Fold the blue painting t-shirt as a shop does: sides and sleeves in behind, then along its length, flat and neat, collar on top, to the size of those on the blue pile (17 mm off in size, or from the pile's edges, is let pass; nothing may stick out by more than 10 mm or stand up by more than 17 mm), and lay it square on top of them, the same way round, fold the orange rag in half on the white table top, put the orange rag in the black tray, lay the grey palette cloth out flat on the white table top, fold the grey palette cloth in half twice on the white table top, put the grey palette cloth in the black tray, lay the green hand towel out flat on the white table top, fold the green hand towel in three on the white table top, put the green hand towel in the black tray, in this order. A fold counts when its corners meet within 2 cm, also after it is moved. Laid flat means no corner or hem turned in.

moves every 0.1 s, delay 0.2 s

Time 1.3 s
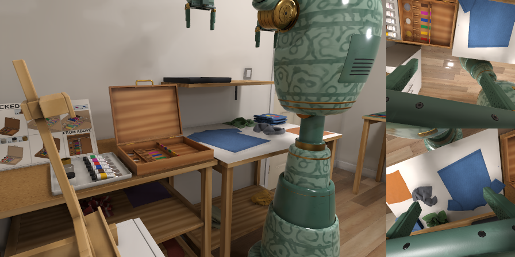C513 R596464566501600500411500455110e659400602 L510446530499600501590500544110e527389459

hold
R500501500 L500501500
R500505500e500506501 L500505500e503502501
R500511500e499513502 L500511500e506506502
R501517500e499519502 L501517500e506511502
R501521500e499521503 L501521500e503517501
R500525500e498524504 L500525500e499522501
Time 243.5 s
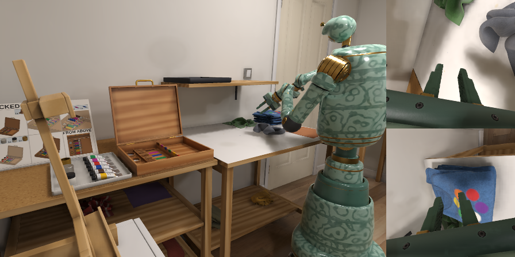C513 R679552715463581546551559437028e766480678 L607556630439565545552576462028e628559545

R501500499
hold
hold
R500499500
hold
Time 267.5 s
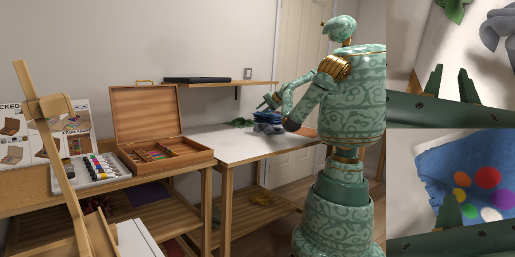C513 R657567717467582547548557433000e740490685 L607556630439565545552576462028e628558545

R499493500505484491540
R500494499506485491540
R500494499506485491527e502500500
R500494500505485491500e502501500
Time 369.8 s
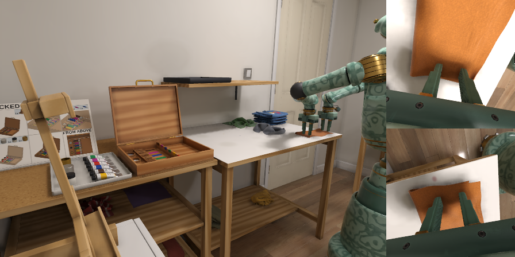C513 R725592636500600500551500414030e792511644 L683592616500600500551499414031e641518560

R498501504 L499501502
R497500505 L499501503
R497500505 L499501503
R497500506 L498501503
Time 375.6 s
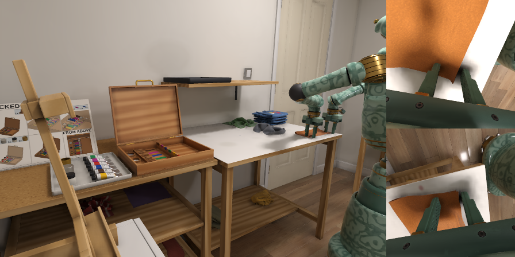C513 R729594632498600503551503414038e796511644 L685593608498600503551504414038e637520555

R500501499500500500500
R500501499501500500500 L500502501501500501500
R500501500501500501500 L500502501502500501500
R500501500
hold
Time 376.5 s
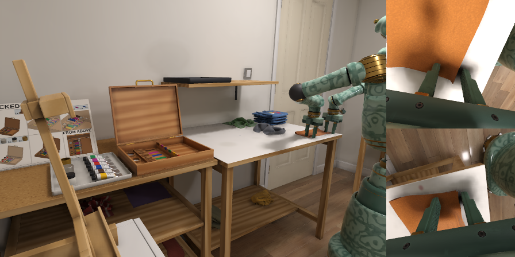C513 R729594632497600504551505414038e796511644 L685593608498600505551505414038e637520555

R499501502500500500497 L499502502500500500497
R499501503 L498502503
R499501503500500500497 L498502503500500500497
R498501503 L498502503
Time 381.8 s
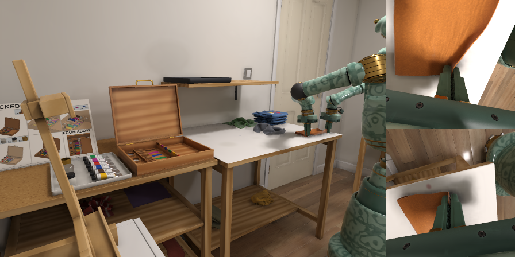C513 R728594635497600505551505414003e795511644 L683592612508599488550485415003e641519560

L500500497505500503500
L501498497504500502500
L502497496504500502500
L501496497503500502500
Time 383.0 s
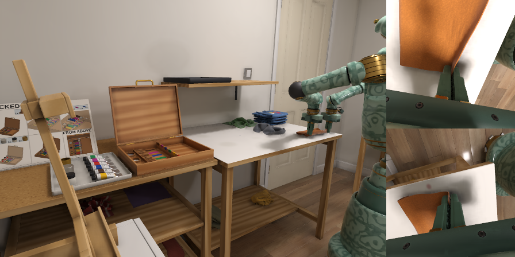C513 R728594635498600504551505414003e795511644 L684589609498600503551503414003e637517556

hold
hold
L499500500
hold
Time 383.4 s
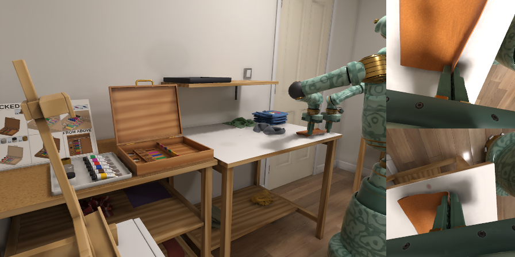C513 R728594635498600504551505414003e795511644 L684589609498600503551504414003e637517556

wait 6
L501501499499500500538
L502502497
L502502496499500500500
L502502496499500499500
L502504497
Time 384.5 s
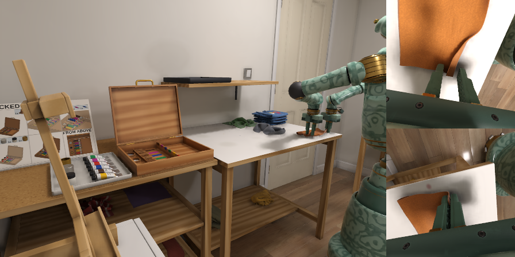C513 R728594635498600504551505414003e795511644 L685590608498600503551503414040e637518556

L502506498
L502507498
L501507498
L500504501
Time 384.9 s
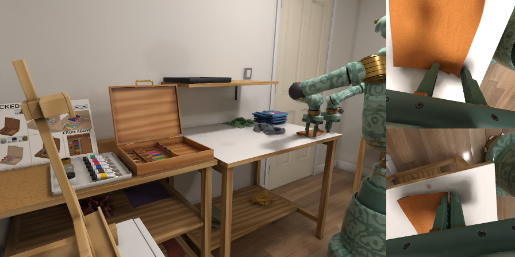C513 R728594635498600505551505414003e795511644 L685592607499600502551502414041e637519556

L499501504
L498501505
L497501505
L497501506
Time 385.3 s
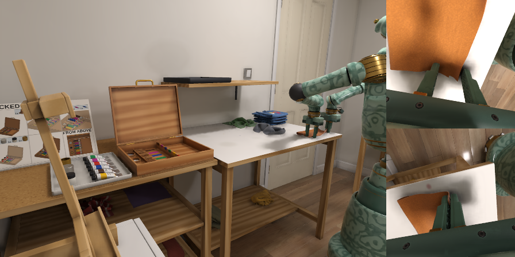C513 R728594635498600505551505414003e795511644 L685593607499600502551502414040e638520556

L497501505
L498501504
hold
hold
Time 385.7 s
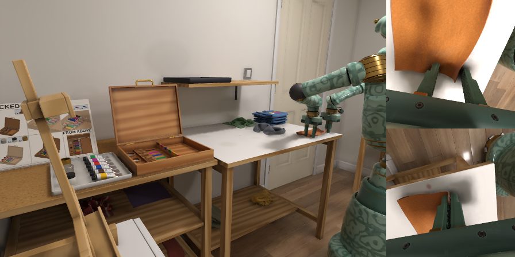C513 R728594635498600505551505414003e795511644 L684593609499600502551502414040e638520556

hold
L501499501501500501500
L503498502
L505499503501500501500
L506500503
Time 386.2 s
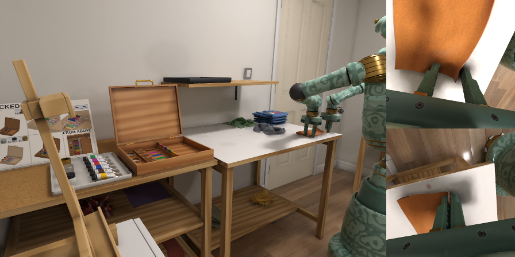C513 R728594635498600505551505414003e795511644 L684593609499600502551503414040e638520557

L504502502
L501503501501500500500
L500502500
L500502500500500500500
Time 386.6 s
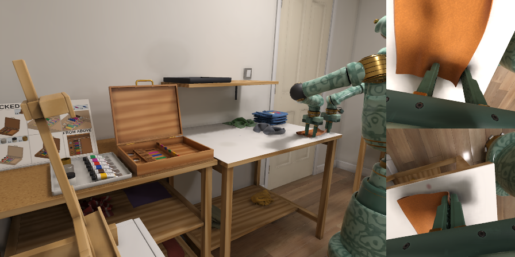C513 R728594635498600504551505414003e795511644 L686593611498600503551504414041e640520558

hold
hold
L499501501499500499497
L499501503498500498500
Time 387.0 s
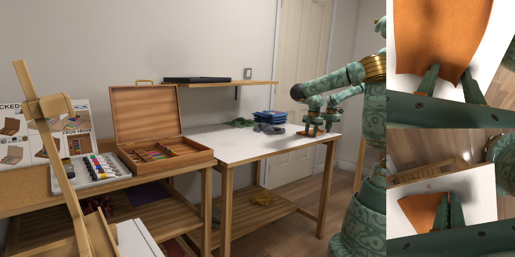C513 R728594635498600505551505414003e795511644 L686593611497600504551505414040e640520558

L498501504497500498497
L498501503497500499497
L498502504497500499500
L498502504497500498497
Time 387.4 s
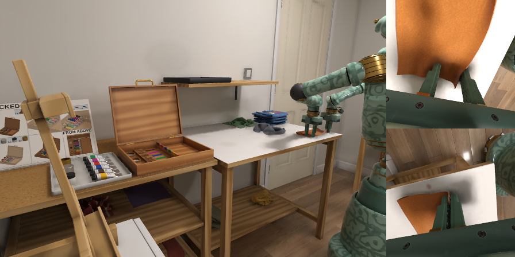C513 R728594635498600505551505414003e795511644 L686593611499600502551502414036e640520558

L498502504498500498500
L498502503498500498497
L497502504497500499500
L498502504497500499497
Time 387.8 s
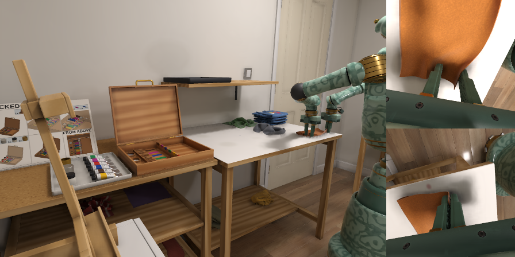C513 R728594635497600505551505414003e795511644 L685593613501600498551498414029e641520560

L498502503
L499502501499500499497
hold
L500502499500500500497
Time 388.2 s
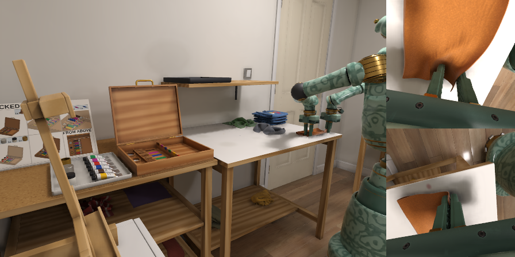C513 R728594635497600505551505414003e795511644 L685593614503600495551494414022e642519561

hold
L500502499500500500497
hold
L500502499499500499497
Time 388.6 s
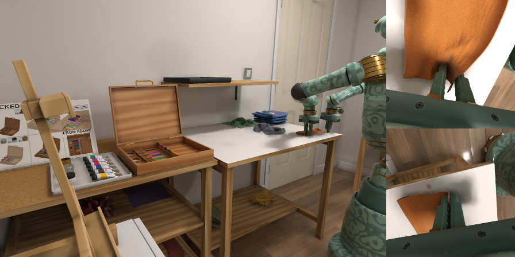C513 R728594635498600505551505414003e795511644 L685593614503600495551495414016e642519561

hold
L500502499499500500497
hold
L500502499500500500497
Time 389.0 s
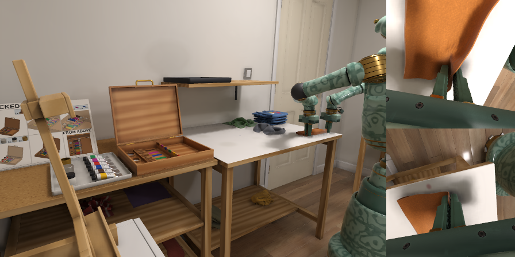C513 R728594635498600505551505414003e795511644 L685593614503600495551494414011e642520561

hold
hold
R499495503 L499497501501500500500
R498489505499500500500 L498491503502500501500
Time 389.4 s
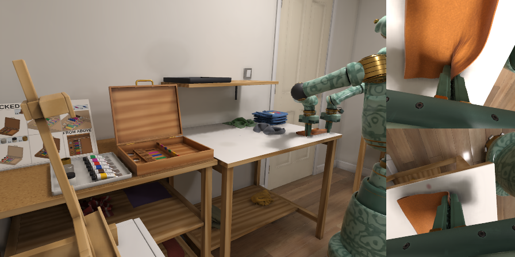C513 R728594635498600505551505414003e795511644 L685593614503600495551494414004e642520561

R497486506 L497487505502500502507
R497485506 L498486505502500502500
R497484506 L498486505503501502500
R497485505 L497487505503500502500
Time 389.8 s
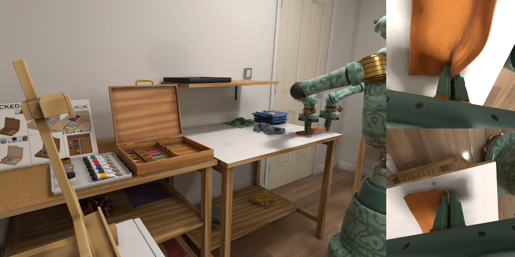C513 R727591637498600504551504414003e795509644 L684590616502600497551497414004e641518561

R497485506499500499500 L497486505503500501500
R498485506 L497486505503500501500
R497485507501500501500 L497486506503500502500
R495485509504500502500 L497485507504500503500
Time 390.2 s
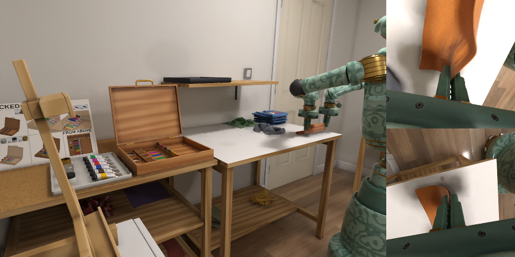C513 R726584639498600503551504414003e795505645 L683584618499600502551502414004e640514561

R495486510504500502500 L497485508504500503500
R495485510504500502500 L495486508504500502500
R495485510504500503500 L495486509504500502500
R495485510504500503500 L496485509504500502500
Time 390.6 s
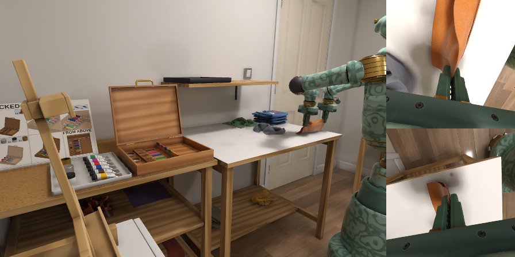C513 R724578643496600507551508414003e795502646 L681578621496600507551508414004e639511562

R495485510504500502500 L497485508504500503500
R495485510505500502500 L497484507504500503500
R497482505506500503500 L498482504505500503500
R499478502506500504500 L499478500507500503500
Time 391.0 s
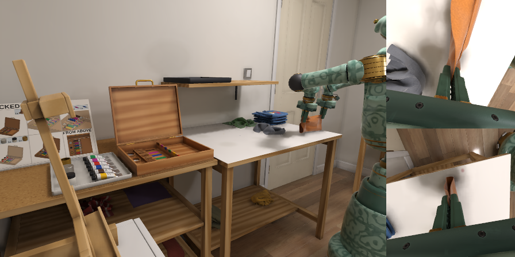C513 R722571648492599512550515415003e796499646 L679572625492599513551515415004e638507562

R500476500506500504500 L501477497507500504500
R500476500507500504500 L501477498507500504500
R500477499507500504500 L501477498506500504500
R501476499507500504500 L501476498506500504500
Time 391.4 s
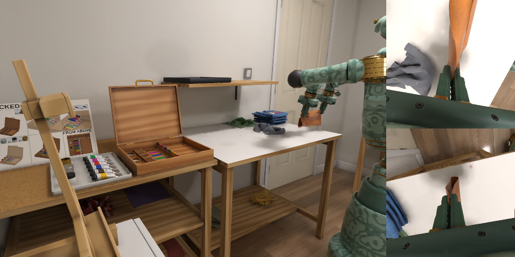C513 R721563649487597521549525417003e798494646 L679563625487597522550525417004e636502561

R503474495506500503500 L503474494506500504500
R504472491506500503500 L505472491506500504500
R505471490506500503500 L505471489506500504500
R505471489506500503500 L505471489506500503500
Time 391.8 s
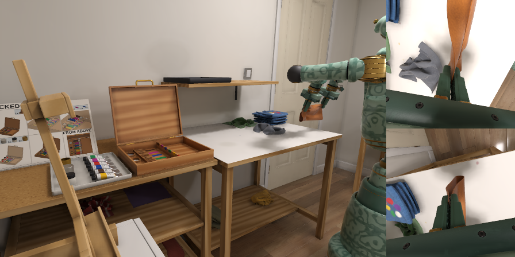C513 R721552649482593531548536420003e801489646 L680553624482593531548536420004e635496561

R505471489506500503500 L505471490506500503500
R505471489506500504500 L505470490506500504500
R505471489506500504500 L506470489506500504500
R505472490505500503500 L505473490505500504500
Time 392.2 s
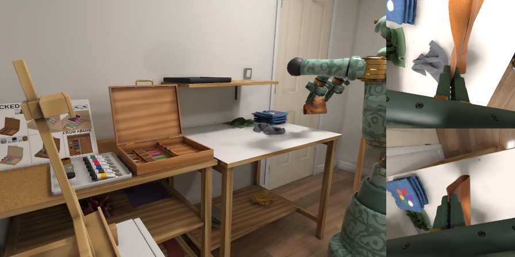C513 R723540644477589539546545423003e804481646 L682540620477589539546545423004e634487559

R503483493503500501500 L503484494503500502500
L501494498
R500500500
hold
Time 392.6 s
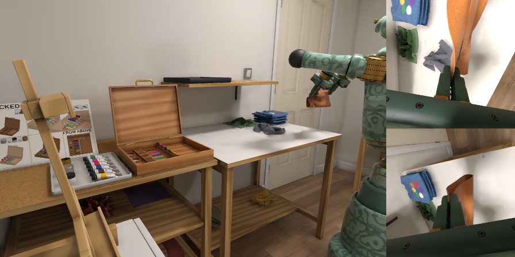C513 R725529640473585545543553427003e806475644 L684530616473585546543553427004e634477558

hold
hold
hold
hold
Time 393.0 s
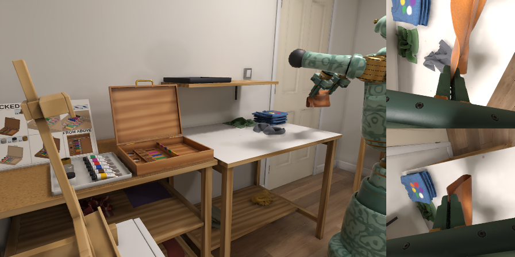C513 R725529641473585545544553427003e806474644 L684530616473585546543553427004e634477558

hold
hold
hold
hold
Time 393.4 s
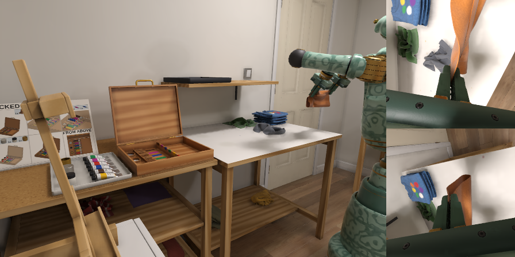C513 R725530641473585545544553427003e806474644 L684530616473585546543553427004e634477558

hold
R500499500
R500496499e500493498 L500496499e501490498
R500490499e501487497 L500490499e502482496
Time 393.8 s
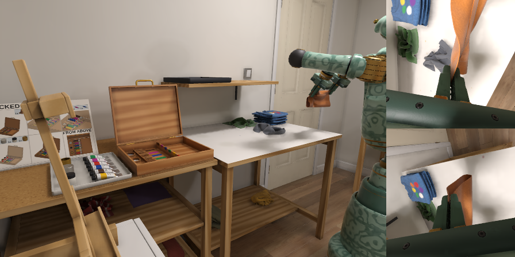C513 R725530641473585545544552427003e806474644 L684530616473585546543553427004e634477558

R501484499501500501500e502483496 L501484499e504476496
R501479499e503480495 L501480499e504472496
R501476499e502478495 L500476499e504471494
R500473499e502476495 L500472500e504470493
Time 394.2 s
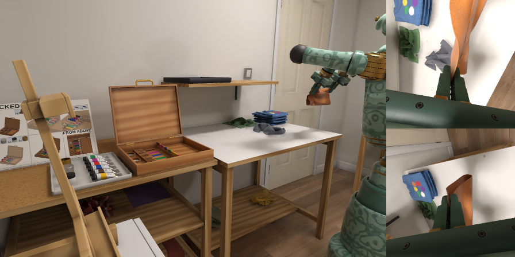C513 R725526641473585546543553427003e806470643 L684526616473585546543553427004e635471557

R500475499e502477495 L500474499e504472494
R500481499e501481496 L500481499e503478496
R500482500e501482497 L500482500e503479497
R500478501e502479496 L500478500e503476496
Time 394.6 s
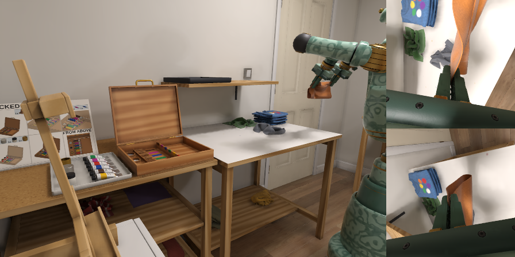C513 R725515640473585546543553427003e808460641 L684515616473585546543553427004e637458554

R501478500e502479496 L500478499e503476496
R501479499e501479497 L500479499e503477496
R500479499e501479497 L500479500e503477497
R500478500e501478497 L500478500e503476497
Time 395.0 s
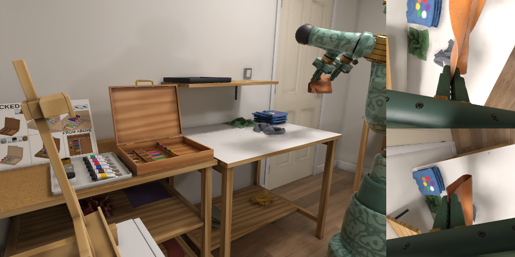C513 R725506640473585546543553427003e808451639 L684506616473585546543553427004e638448553

R500477500e501478497 L500477500e503475497
R500476500e501477497 L500476499e503474497
R500476499e501477497 L500476499e503475497
R500479499e501480498 L500479500e502478498
